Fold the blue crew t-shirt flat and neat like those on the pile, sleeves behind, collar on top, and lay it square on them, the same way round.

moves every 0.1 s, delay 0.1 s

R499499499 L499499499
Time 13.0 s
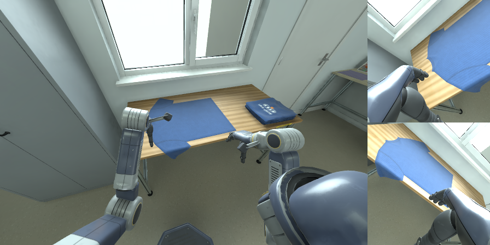C545 R560625328500600500472500596096t515488623i521606624m504606625r487607622l472604602e577633256 L459618344500600500528500404096t515512623i521394624m504394625r487393622l472396602e451624269 E484544

B502498500
B505493500
L500500499 B511485500
B517478500
L503501502 B522471500
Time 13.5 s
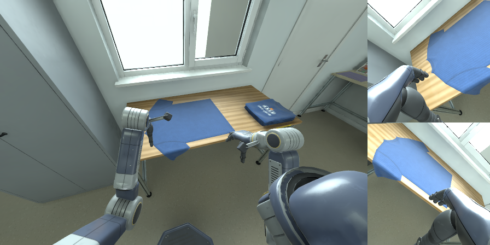C544 R560625329500600500472500596096t515488623i521606624m504606625r487607622l472604602e578633258 L459618345500600500528500404096t515512623i521394624m504394625r487393622l472396602e452624271 E484544

B526465500
B530459500
B533455500
B536452500
B538449501
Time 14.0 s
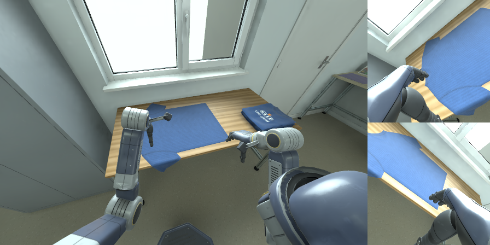C545 R559625328500600500472500596096t515488623i521606624m504606625r487607622l472604602e577633257 L459618345500600500528500404096t515512623i521394624m504394625r487393622l472396602e451624269 E484544

B539447501
B540446500
B540446500
B539448500
B537450500
